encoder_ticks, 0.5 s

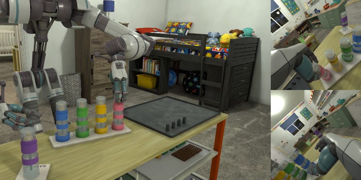R joints 26 77 -68 122 109 52 31, 496 -307 103, 65 72 -25, 74 -67 0, 73, tips 21 11 153, 30 105 155, 6 104 154. L joints 77 42 -74 118 38 -69 49, 642 28 169, 0 0 -100, -90 44 0, 36, tips 21 -27 153, 30 -81 154, 5 -85 154. Torso joints 500. Base. Camera 1442 -705 509, -66 70 -27, 72 69 4
2349,2925,1277,3432,3294,2637,2400,73,21,11,153,30,105,155,6,104,154,2926,2525,1205,3386,2483,1263,2606,36,21,-27,153,30,-81,154,5,-85,154,500,0,0,2048

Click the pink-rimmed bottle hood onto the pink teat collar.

2348,2925,1277,3431,3293,2637,2400,73,21,11,153,30,105,155,6,105,154,2934,2521,1212,3392,2491,1241,2615,51,21,-20,153,30,-93,155,5,-95,154,501,0,0,2048
